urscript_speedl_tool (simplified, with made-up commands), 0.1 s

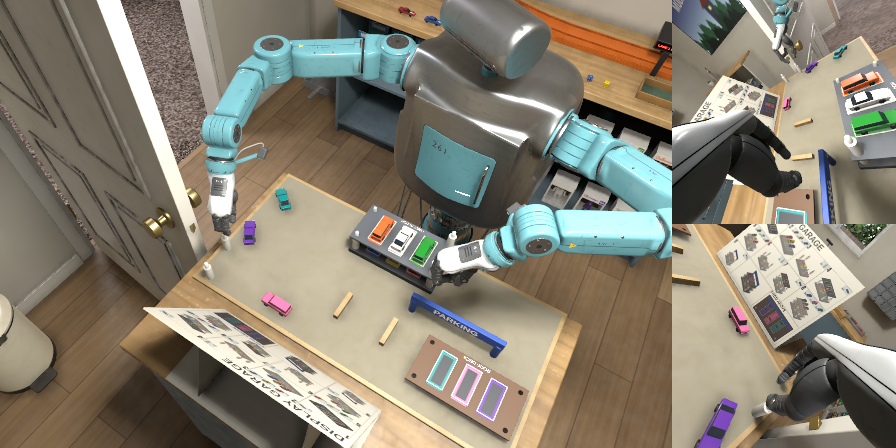R -228 937 679, 1 100 0, -15 0 -99, 10, tips 16 29 124, 15 65 125, 7 43 74. L 244 861 493, 0 100 -1, 100 0 0, 11, tips 15 -29 124, 15 -65 126, 7 -43 74. Base. Camera 1910, 2 81 59, 100 -2 0

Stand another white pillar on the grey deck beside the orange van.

right: speedl(in_tool([-0.058, 0.007, 0.040, -0.03, 0.02, 0.17]), a=5)
right: rq_move(229)
right: set_thumb([0.000, 0.000, 0.000])
right: set_index([0.000, 0.000, 0.000])
right: set_middle([0.000, 0.000, 0.000])
left: speedl(in_tool([0.000, 0.000, 0.000, 0.00, 0.00, 0.00]), a=5)
left: rq_move(226)
left: set_thumb([0.000, 0.000, 0.000])
left: set_index([0.000, 0.000, 0.000])
left: set_middle([0.000, 0.000, 0.000])
set_base([0.000, 0.000, 0.00])
